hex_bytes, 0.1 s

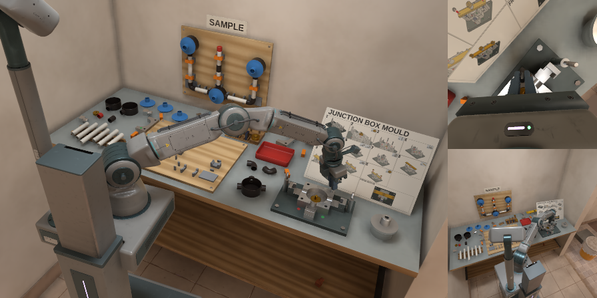R 447 940 1098, 23 97 8, 34 -1 -94, 9. Base. Camera 1868, 2 58 81, 100 -4 0

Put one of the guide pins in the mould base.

8047FC820800800800FFF800800800
